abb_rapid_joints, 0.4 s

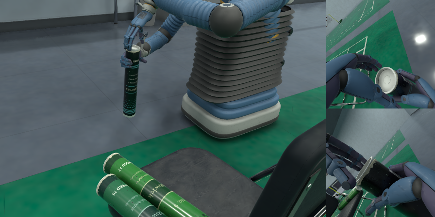R joints 35 34 -37 117 19 -9 108, 687 -7 501, 17 98 7, 98 -17 -4, 57, tips 9 9 146, 21 84 141, 7 78 142, -10 81 138. L joints 109 25 -91 120 49 -103 117, 679 -40 575, 2 -8 -100, -91 -41 2, 103, tips 15 8 144, 23 -109 142, 6 -109 142, -11 -123 136. Torso joints 51. Camera 1385 1251 1080, -49 -71 -50, -84 53 7
T_ROB_R: MoveAbsJ [34.9,34.0,-37.1,116.6,18.9,-9.3,108.0], vmax, fine, tool0;
T_ROB_R: g_MoveTo 57.0;
T_ROB_R: Set_thumb [9.4,8.7,145.7];
T_ROB_R: Set_index [21.4,83.7,141.0];
T_ROB_R: Set_middle [7.4,77.6,142.0];
T_ROB_R: Set_ring [-10.1,81.3,137.9];
T_ROB_L: MoveAbsJ [109.3,24.6,-91.4,119.7,49.2,-103.1,117.3], vmax, fine, tool0;
T_ROB_L: g_MoveTo 102.7;
T_ROB_L: Set_thumb [15.1,8.4,144.1];
T_ROB_L: Set_index [22.8,-109.2,142.2];
T_ROB_L: Set_middle [5.9,-109.3,142.2];
T_ROB_L: Set_ring [-11.3,-122.6,136.0];
Set_torso [51.1];

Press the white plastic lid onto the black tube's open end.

T_ROB_R: g_MoveTo 41.9;
T_ROB_R: Set_thumb [11.7,27.9,146.6];
T_ROB_R: Set_index [20.2,62.8,137.8];
T_ROB_R: Set_middle [7.3,75.7,141.6];
T_ROB_R: Set_ring [-9.8,78.3,137.7];
T_ROB_L: MoveAbsJ [109.8,24.3,-93.4,120.9,45.6,-103.8,119.7], vmax, fine, tool0;
T_ROB_L: g_MoveTo 102.3;
T_ROB_L: Set_thumb [15.3,8.5,144.1];
T_ROB_L: Set_index [23.1,-108.9,142.2];
T_ROB_L: Set_middle [5.9,-109.2,142.2];
